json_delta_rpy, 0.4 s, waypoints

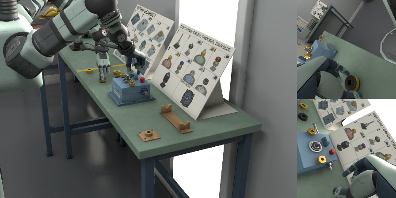R 471 -90 156, 0 0 -100, 91 42 0, 16, tips 13 20 105, 13 59 105, 5 37 62, -9 34 55. L 442 247 19, 0 0 -100, 13 99 0, 27, tips 12 -12 105, 13 -66 106, 5 -37 62, -8 -34 55. Base. Camera -51 -1400 695, 37 83 -42, 92 -40 1

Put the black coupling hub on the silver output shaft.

{"right": {"position": {"x": -0.1, "y": -0.1, "z": 0.0}, "thumb": {"thumb_x": 0.2, "thumb_y": 0.1, "thumb_z": 0.0}, "index": {"index_x": -0.1, "index_y": -0.5, "index_z": 0.8}, "middle": {"middle_x": -0.1, "middle_y": 0.1, "middle_z": 0.1}, "ring": {"ring_x": 0.0, "ring_y": 0.0, "ring_z": -0.6}}, "left": {"position": {"x": 0.6, "y": -0.4, "z": -0.5}, "rotation": {"roll": 0.0, "pitch": -0.1, "yaw": 0.1}, "grip": 0.20, "thumb": {"thumb_x": 0.0, "thumb_y": -8.7, "thumb_z": 0.0}, "index": {"index_x": 0.0, "index_y": 7.2, "index_z": 0.0}, "ring": {"ring_x": -0.2, "ring_y": 0.0, "ring_z": 0.8}}, "base": {"forward": -0.1, "left": 0.0, "turn_left": 0.0}}
